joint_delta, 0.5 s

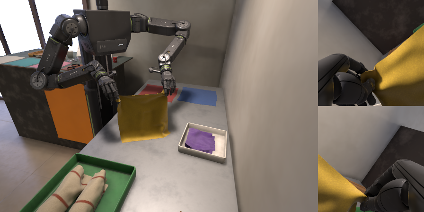R joints -9 35 -28 139 -32 -65 66, 441 -184 1031, 59 2 -80, 79 -21 58, 0, tips 12 33 106, 17 43 106, 5 42 106, -11 39 103, -23 40 92. L joints 88 38 -119 111 -4 -35 100, 543 32 1020, 35 -25 -90, -73 53 -43, 0, tips 18 -56 95, 18 -64 106, 4 -35 103, -11 -38 102, -23 -40 91. Torso joints 840. Base. Camera 1092 -549 1383, -63 61 -48, 69 73 3

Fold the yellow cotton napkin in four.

R404473444505404501538500t504531486i499484494m499492496r500500500l500500500 L455547459571449455500500t498496498i500504499m500502499r500499500l500500500 B500500500
